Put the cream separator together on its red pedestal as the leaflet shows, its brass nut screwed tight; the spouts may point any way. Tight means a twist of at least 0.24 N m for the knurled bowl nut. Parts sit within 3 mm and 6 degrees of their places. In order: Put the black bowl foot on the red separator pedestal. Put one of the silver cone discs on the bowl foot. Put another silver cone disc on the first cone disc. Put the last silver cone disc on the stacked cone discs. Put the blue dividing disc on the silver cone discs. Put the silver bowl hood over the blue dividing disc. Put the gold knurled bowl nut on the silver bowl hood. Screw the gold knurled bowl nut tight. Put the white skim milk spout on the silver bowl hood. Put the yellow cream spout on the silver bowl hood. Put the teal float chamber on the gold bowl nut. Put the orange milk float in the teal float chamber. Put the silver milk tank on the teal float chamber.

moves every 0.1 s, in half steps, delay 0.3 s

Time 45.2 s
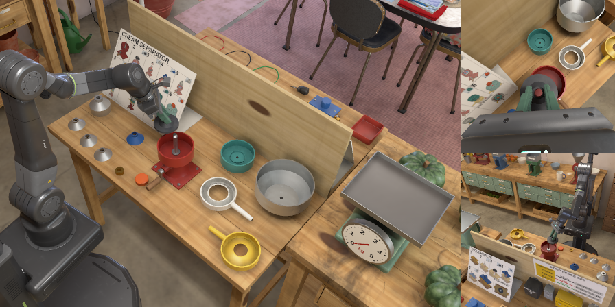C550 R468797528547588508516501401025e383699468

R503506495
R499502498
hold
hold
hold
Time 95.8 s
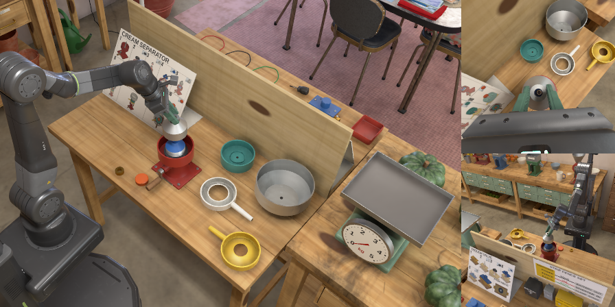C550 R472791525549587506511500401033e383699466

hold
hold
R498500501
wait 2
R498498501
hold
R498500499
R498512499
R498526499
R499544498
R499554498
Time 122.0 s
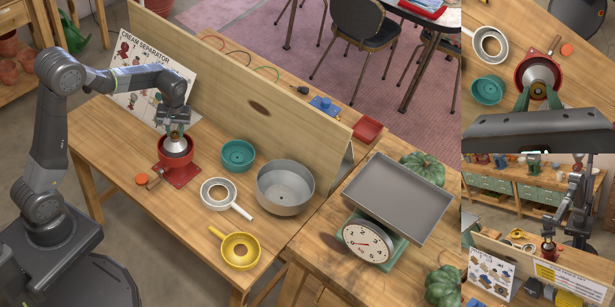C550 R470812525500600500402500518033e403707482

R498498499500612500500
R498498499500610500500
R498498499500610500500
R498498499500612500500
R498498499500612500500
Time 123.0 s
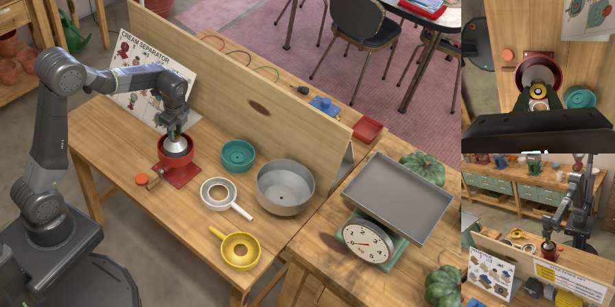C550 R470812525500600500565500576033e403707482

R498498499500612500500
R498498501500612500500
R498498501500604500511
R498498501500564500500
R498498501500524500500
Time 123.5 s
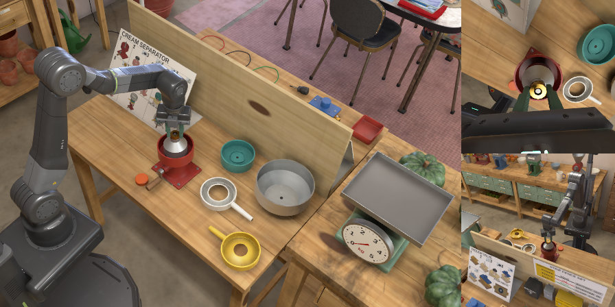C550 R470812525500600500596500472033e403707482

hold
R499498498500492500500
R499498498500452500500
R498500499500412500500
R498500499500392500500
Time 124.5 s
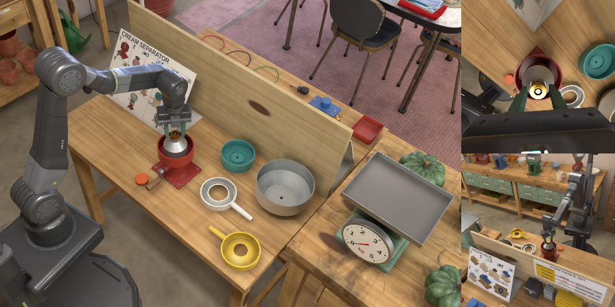C550 R470812525500600500596500528044e403707482

R498500499500388500500
R498500499500390500500
R498498499500390500500
R498498499500388500500
R498498499500388500500
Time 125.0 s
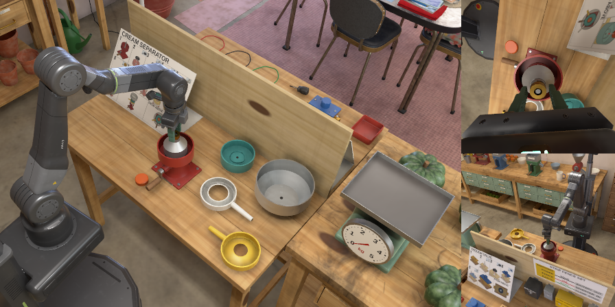C550 R470812525500600500524500597044e403707482

R499498498500388500500
R499498498500390500500
R498498499500390500500
R498500499500388500500
R498500501500388500500
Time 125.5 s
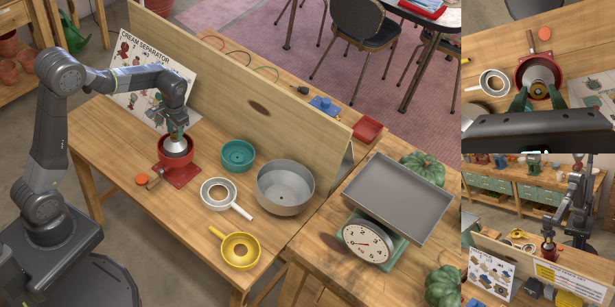C550 R470812525500600500428500569044e403707482

R500498500500390500500
R499498498500390500500
R498498499500388500500
R498498499500388500500
R498498499500388500500
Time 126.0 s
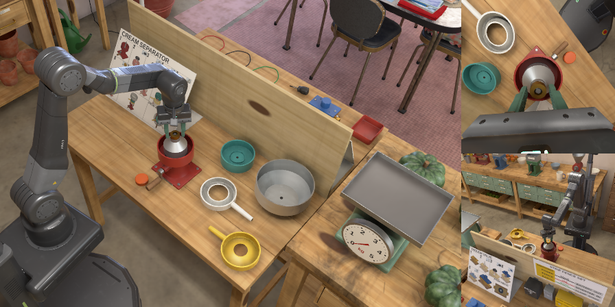C550 R470812525500600500404500473044e403707482

R498498499502390499500
R498498499502390499500
R499498498500388500500
R499500498500388500500
R498500499500396500500
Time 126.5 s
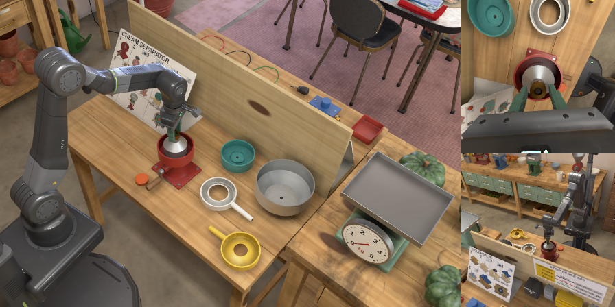C550 R470812525500600500485500401044e403707482

R498498499500436500500
R498498501500476500500
hold
R498498499500502500479
hold
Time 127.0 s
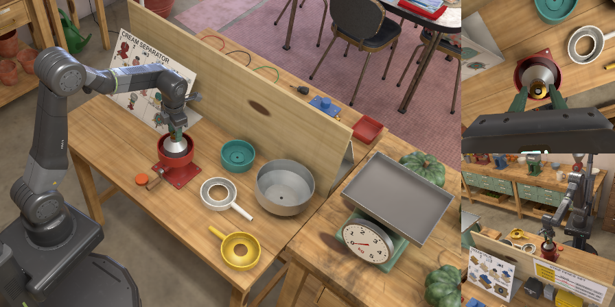C550 R470812525500600500553500415044e403707482

hold
hold
hold
hold
hold
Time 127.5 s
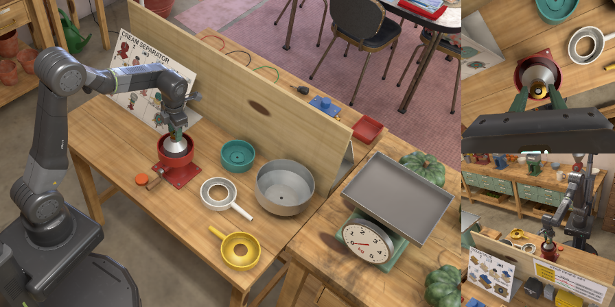C550 R470812525500600500553500415033e403707482

hold
R498500499502546499500
R498500499500592500500
R498500499500610500500
R499500498500610500500
R499500498500610500500
R499500498500612500500
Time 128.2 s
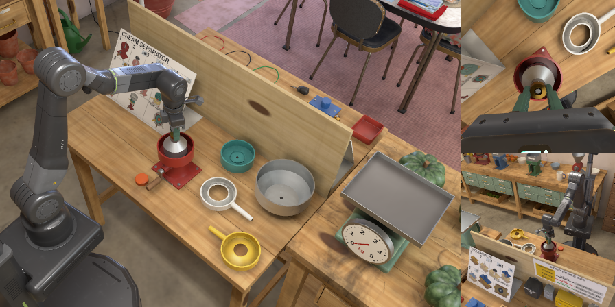C550 R470812525500600500522500402033e403707482

R498500499500612500500
R498500499500612500500
R498500499500612500500
R498500499500610500500
R498500499500610500500
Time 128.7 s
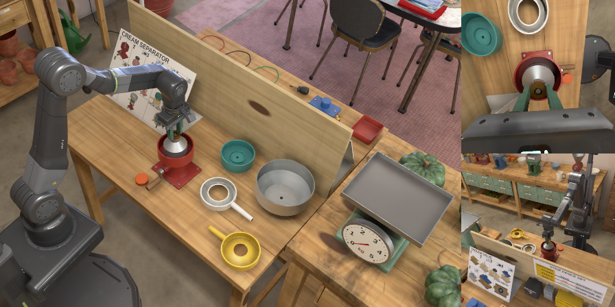C550 R470812525500600500427500432033e403707482

R498500499500612500500
R498500499500612500500
R498500499500612500500
R498500499500612500500
R498500499500612500500
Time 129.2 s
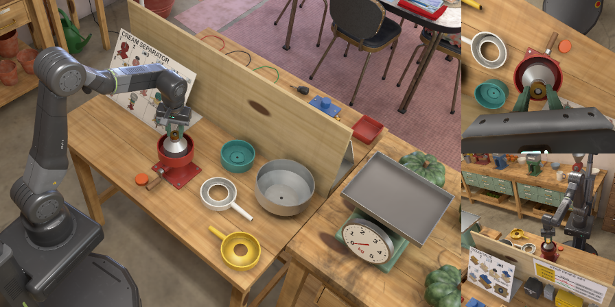C550 R470812525500600500404500529033e403707482

R498500499500610500500
R498500499500610500500
R498500499501612502500
R498500499501612502500
R498500499500612500500
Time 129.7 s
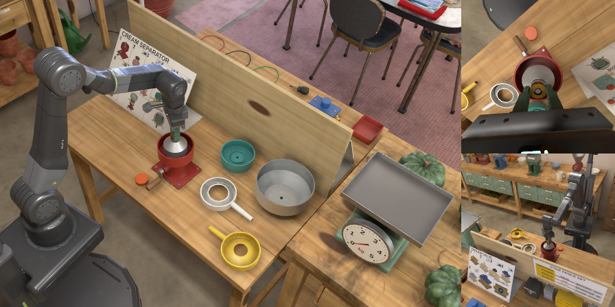C550 R470812525500600500487500599033e403707482

R498500499500612500500
R498500499500612500500
R498500499500610500500
R498500499500610500500
R498500499500612500500
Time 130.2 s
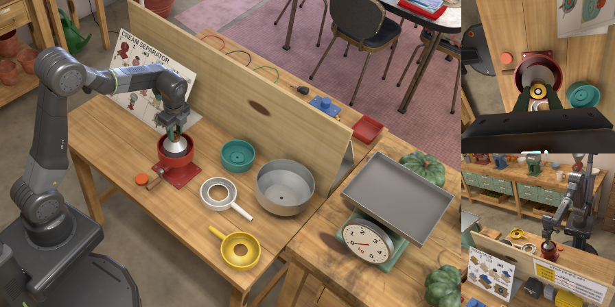C550 R470812525500600500573500569032e403707482

R498500499500612500500
R498500499500604500512
R498500499500566500500
hold
hold
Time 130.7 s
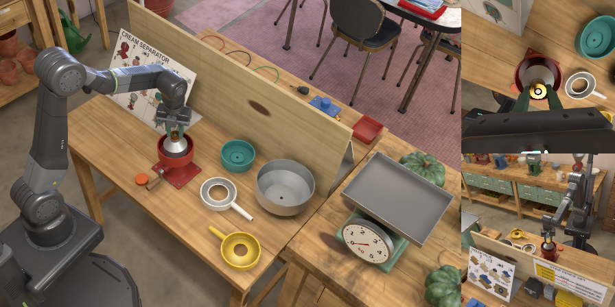C550 R470813525500600500596500472032e403707482

R500498500500492500500
R500498500500454500500
R498498499500412500500
R498498499500392500500
R498498499500388500500
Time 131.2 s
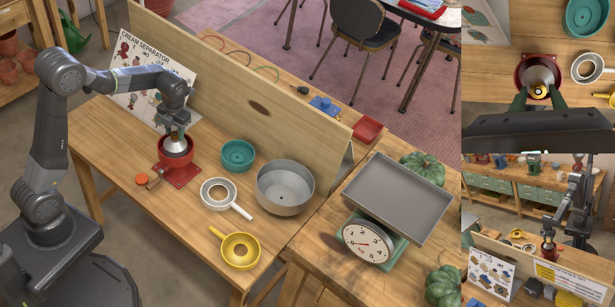C550 R470813525500600500585500447044e403707482

R499498498500388500500
R499498498500390500500
R498498499500390500500
R498500499500388500500
R498498499500388500500
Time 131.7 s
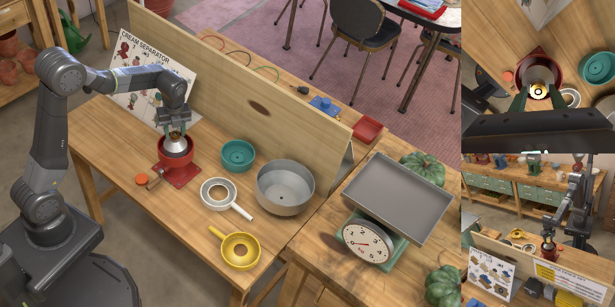C550 R470813525500600500592500538044e403707482

R499498498500390500500
R498498499500390500500
R498500501500388500500
R498498501500388500500
R499498498500388500500
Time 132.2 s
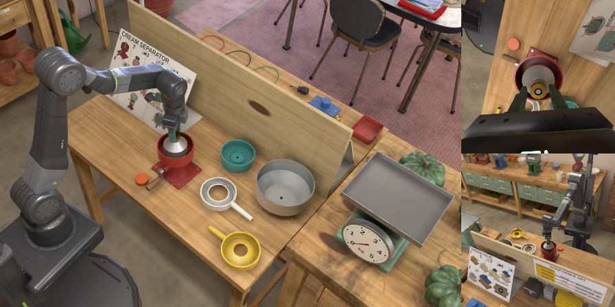C550 R470813525500600500514500599044e403707482

R499498498500388500500
R498500499500390500500
R498500499500390500500
R498498499500388500500
R498498499500388500500
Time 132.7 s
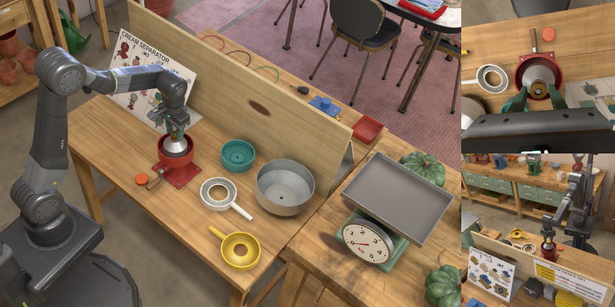C550 R470813525500600500421500561044e403707482

R498498499500390500500
R499498498500390500500
R499498498500388500500
R498500499500388500500
R498500501502388499500
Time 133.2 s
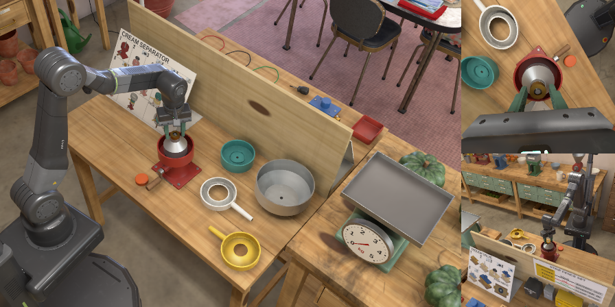C550 R470813525500600500411500454044e403707482

R498498501502390499500
R499498498499390498500
R498498499499388498500
R498498499500396500500
R498498499500436500500
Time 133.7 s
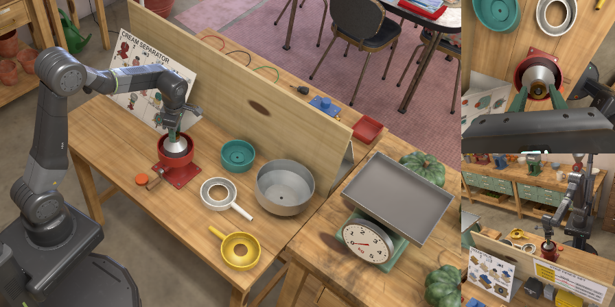C550 R470813525500600500495500400044e403707482

R499498498500476500500
hold
R498500499500502500478
R498500499
hold
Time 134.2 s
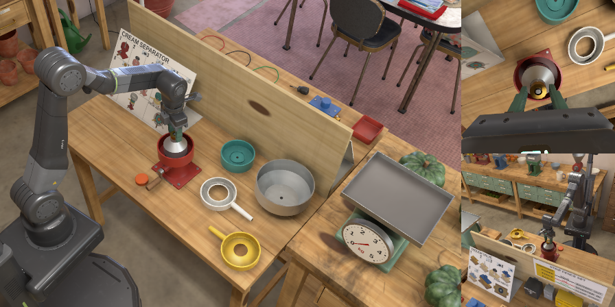C550 R470813525500600500554500416044e403707482

hold
hold
hold
R498498499502538499500
R498498499502576499500
R499498498500590500500
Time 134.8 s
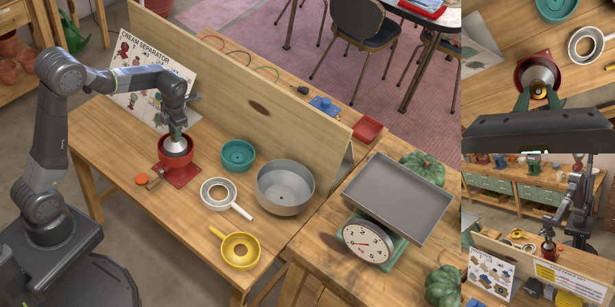C550 R470813525500600500553500415032e403707482

R499498498500590500500
R499498498500592500500
R499498498500592500500
R499498498500592500500
R499498498500592500500
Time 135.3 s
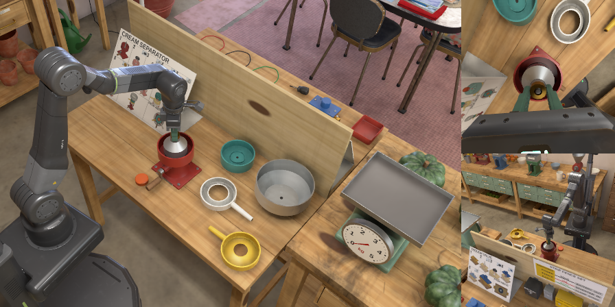C550 R470813525500600500494500400032e403707482

R499498498500590500500
R499498498500590500500
R498498499500586500500
R498498499500582500500
R498498499500580500500
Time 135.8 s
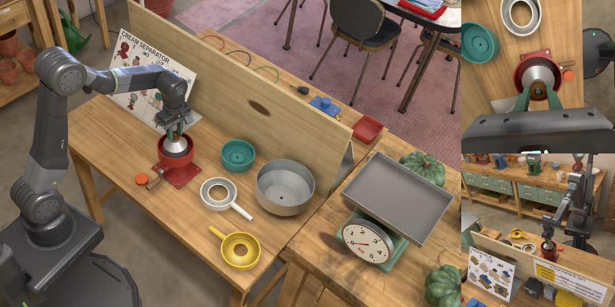C550 R470813525500600500421500439032e403707482

R499498498500580500500
R499498498500580500500
R498498499500576500500
R498498499500550500500
hold
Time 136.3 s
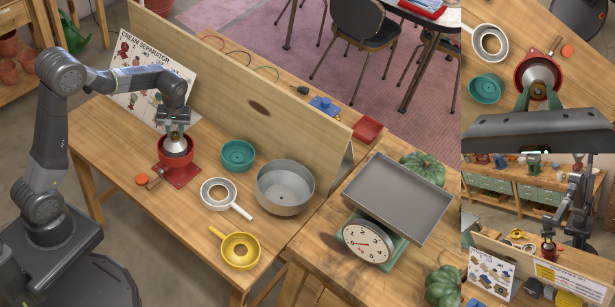C550 R470813525500600500402500518033e403707482

hold
hold
R498498499500502500517
hold
hold
hold
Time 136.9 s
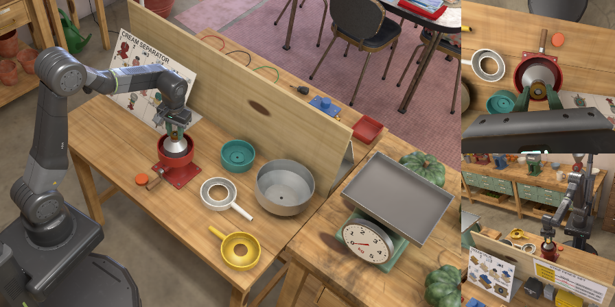C550 R470813525500600500411500545033e403707482

hold
hold
R499490498
R499474498
R501462496501494498465
R503460489503486495500
